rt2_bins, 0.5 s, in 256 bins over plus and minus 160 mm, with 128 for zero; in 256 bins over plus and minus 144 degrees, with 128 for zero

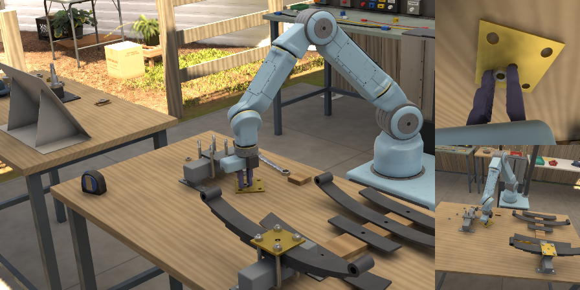R 532 -177 19, 1 0 -100, -98 21 -1, 16. Camera 1645 1115 824, -57 -73 -37, -77 64 -7

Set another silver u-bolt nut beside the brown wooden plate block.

0 128 128 145 128 128 128 255
